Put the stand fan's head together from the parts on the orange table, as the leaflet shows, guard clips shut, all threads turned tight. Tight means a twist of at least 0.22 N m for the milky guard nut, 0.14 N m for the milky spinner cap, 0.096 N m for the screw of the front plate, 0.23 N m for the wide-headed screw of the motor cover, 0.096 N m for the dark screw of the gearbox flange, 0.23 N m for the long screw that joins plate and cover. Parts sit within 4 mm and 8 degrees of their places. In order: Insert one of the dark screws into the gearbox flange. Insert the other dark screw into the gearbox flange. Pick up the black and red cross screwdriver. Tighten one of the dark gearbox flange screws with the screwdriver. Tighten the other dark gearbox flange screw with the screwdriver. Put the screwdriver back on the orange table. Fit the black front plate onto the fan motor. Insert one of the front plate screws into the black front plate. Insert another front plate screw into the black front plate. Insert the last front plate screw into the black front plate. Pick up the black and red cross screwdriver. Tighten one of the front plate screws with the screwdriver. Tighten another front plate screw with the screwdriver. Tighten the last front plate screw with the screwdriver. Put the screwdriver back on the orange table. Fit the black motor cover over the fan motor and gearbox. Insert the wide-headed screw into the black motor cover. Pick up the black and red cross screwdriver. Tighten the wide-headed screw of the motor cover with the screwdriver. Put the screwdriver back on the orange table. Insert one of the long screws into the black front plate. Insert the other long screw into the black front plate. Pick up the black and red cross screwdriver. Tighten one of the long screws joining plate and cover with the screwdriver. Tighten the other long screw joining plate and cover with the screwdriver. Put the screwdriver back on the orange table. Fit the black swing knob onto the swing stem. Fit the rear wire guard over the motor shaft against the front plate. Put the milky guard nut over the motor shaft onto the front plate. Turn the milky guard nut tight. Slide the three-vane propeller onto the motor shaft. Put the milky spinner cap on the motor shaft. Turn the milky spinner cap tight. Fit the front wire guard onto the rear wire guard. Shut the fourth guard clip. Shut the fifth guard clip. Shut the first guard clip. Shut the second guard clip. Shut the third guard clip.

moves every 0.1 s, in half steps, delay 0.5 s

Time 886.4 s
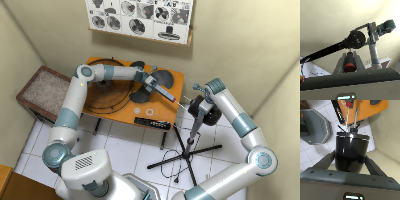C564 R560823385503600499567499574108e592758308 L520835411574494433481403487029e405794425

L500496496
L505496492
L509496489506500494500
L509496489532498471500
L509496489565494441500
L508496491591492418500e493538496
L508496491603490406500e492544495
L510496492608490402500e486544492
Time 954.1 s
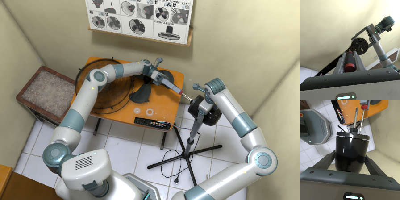C564 R560823385503600499567499574108e592758308 L530835422574494433476405482029e420798422

L498498499472502525500
L499496497474502524500e514496497
L499496497475502522500e526488495
L499498494475504522500e545470488
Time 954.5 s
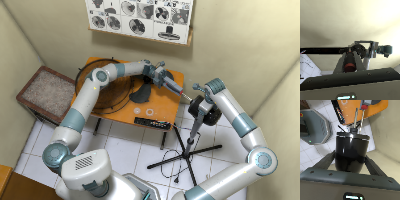C564 R560823385503600499567499574108e592758308 L530835422574494433511403521029e422796421

L498498496478502520500e561460486
L497496501
L497496501493500507500
L497498501
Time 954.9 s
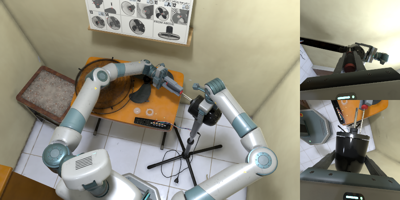C564 R560823385503600499567499574108e592758308 L530835422574494433524410535029e424794421

hold
hold
hold
L499498497
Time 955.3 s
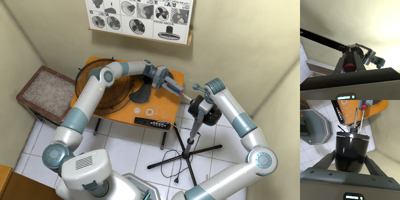C564 R560823385503600499567499574108e592758308 L530835422574494433532416543029e430788420

L503498495
L508498491
L510496487
hold
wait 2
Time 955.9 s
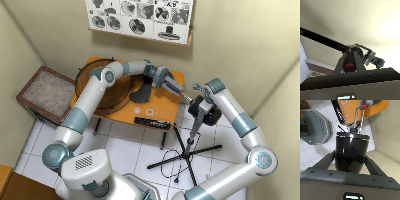C564 R560823385503600499567499574108e592758308 L531835422574494433532416544029e430788420

L505498492532498471500e480528502
L505498492566494440500e460554508
L505498492595492416500e450566509
L505498492607490404500
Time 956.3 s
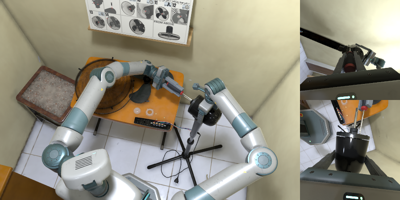C564 R560823385503600499567499574108e592758308 L531835422574494433532416544029e431788419

L505498492612490400500
L505498492612490400500
L505498492613490398500
L505498492613490398500
